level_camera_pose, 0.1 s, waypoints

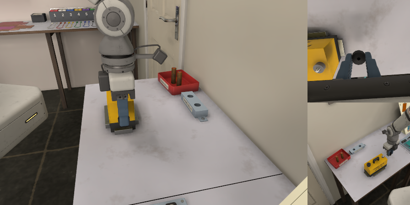R -75 281 439, -1 100 0, 22 0 -97, 25. Base. Camera 1182, 0 49 87, 100 1 0
R481570360499600500522500403025 B500500500

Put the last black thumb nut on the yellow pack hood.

R481565363499600500566500425000
